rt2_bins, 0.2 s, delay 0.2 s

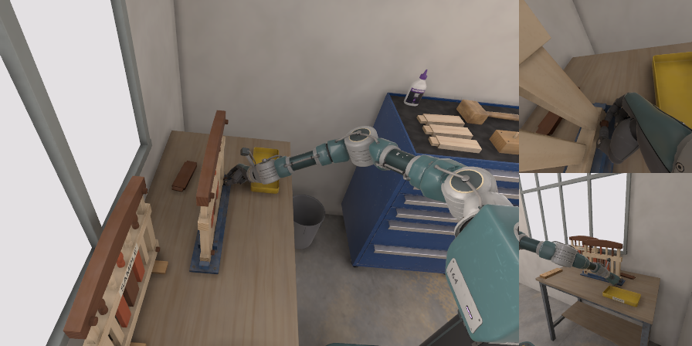R 641 -551 30, 75 17 -64, -1 -97 -26, 2, tips 19 35 106, 18 59 108, 6 44 63, -10 41 57, -22 41 52. Base. Camera 563 330 951, -4 -72 -70, -100 -3 9

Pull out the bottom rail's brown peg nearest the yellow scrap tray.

0 124 128 128 128 128 128 255 128 128 128 128 128 128 128 128 128 128 129 127 128 128 128 128 128 128
